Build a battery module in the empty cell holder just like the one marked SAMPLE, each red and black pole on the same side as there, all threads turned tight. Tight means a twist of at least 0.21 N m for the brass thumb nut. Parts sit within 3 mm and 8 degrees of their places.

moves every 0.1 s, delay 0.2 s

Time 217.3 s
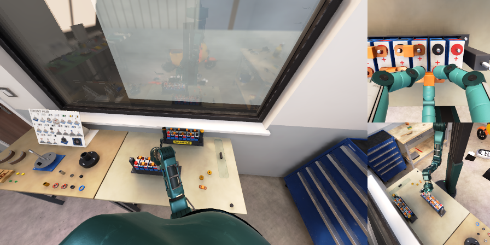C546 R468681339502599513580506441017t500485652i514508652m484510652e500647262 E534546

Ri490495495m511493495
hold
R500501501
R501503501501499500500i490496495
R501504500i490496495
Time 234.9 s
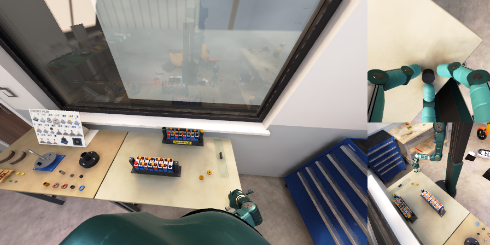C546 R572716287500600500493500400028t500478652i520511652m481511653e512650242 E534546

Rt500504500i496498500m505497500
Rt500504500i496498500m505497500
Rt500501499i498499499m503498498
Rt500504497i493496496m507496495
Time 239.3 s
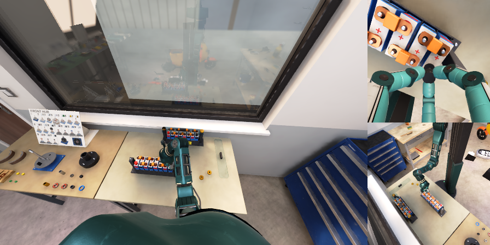C546 R479683336499600500599501490013t500485652i514508652m488507652e503644272 E534546

R500506500i491493495
R500504500i491493495
R500502500i491493495
Ri491493495
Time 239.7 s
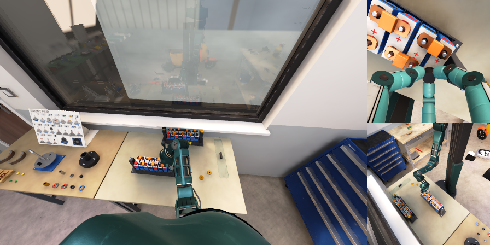C546 R479686336499600500599501490013t500485652i514508652m488507652e503644271 E534546

Ri491493495
Ri491493495
Ri491493495
Rt500506497i493495496m507496496
Rt500502499i498498499m502498499
Rt500499500i501500500m499500500
Rt500499500m499501500
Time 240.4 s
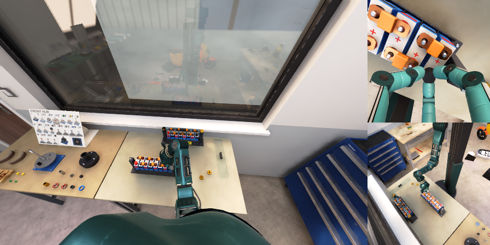C546 R479686336499600500599501490014t500485652i514508652m488507652e503645271 E534546

Rt500498500i501501500m498501500
Rt500498500i502501500m498501500
Rt500497500i503501500m498501500
Ri502501500
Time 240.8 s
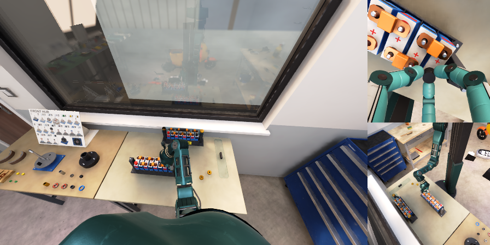C546 R479686336499600500599501490018t500482652i516509652m486508653e503645271 E534546

Ri501500500
hold
Rt500499500
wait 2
R500496500
R501491501
R505484504500501500500m498501500
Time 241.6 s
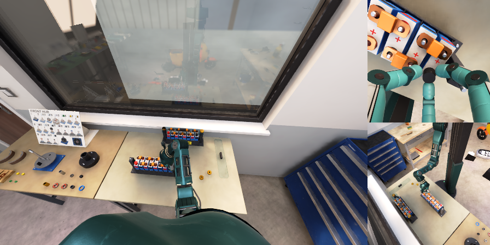C546 R479686336499600500599501490022t500480651i518510652m484509653e503645271 E534546

R511479508499503500500t500497501i502501500m495503500
R522478515498506500500t500491501i507504500m491505500
R533481521498508499500t500486501i512507500m487507500
R543486525497512499500t500483500i516509500m485509500
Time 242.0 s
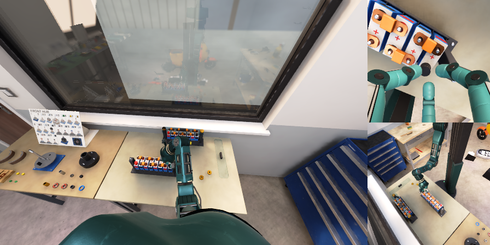C546 R482680338499600499599501488024t500479652i518510652m483510653e504643274 E534546

R551490526496515499500t500485500i514508500m486508500
R555493524496516499500
R556495521497516499500i505503500
R557495520498517499500
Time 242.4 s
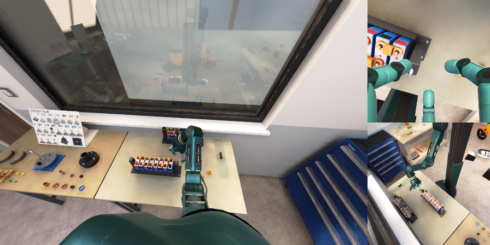C546 R500673348500600495596499470059t500461653i533519652m467519653e511638284 E534546

R557496518498518499500
R557496517499518499500
R558496516500518499500
R558495515501518499500
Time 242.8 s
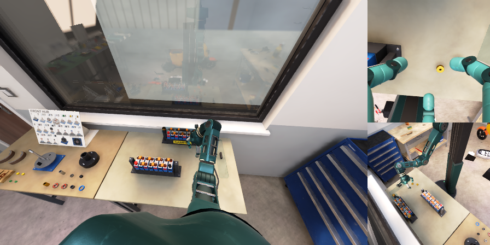C546 R525671356498600490585497447069t500457653i537521652m463522653e522631292 E534546

R558495514502517498500
R558495513504517498500
R557494512505517498500
R552494510504515497500
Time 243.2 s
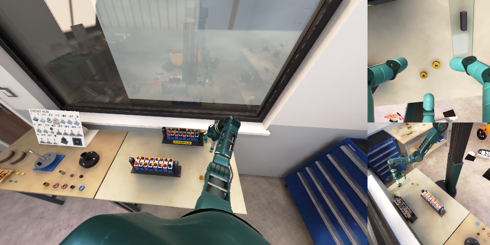C546 R551669362496600491567496426070t500457653i537522652m463522653e535622296 E534546

R545495508504513497500
R531496505504509498500
R519497503503505498500
R508499501
